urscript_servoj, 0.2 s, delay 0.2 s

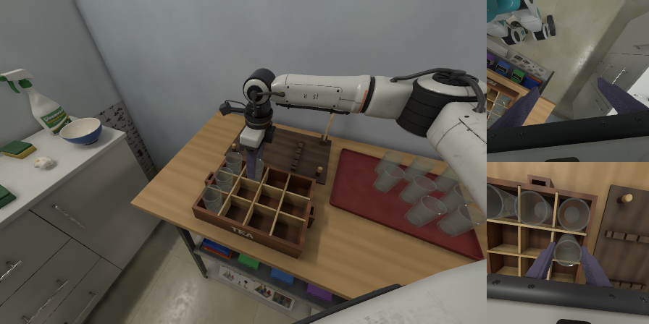R joints 89 34 -95 84 -91 84 0, 527 -179 80, 1 0 -100, 77 -64 1, 54. L joints -5 124 28 115 -51 92 -144, 337 330 322, 0 0 -100, 0 100 0, 128. Torso joints 372. Base. Head -17 46. Camera 147 -24 522, 67 -21 -72, -30 -96 0
servoj([1.5448, 0.5856, -1.6508, 1.4629, -1.5885, 1.4704, -0.0030]) # right
rq_move(146) # right
servoj([-0.0952, 2.1667, 0.4873, 1.9990, -0.8839, 1.6115, -2.5175]) # left
rq_move(0) # left
set_torso([0.372])
set_base([0.000, 0.000, 0.0000])
set_head([-0.2997, 0.7980])

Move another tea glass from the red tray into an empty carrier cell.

servoj([1.5446, 0.5863, -1.6508, 1.4640, -1.5891, 1.4703, -0.0026]) # right
rq_move(123) # right
set_base([0.000, 0.000, -0.0003])
set_head([-0.2974, 0.7979])
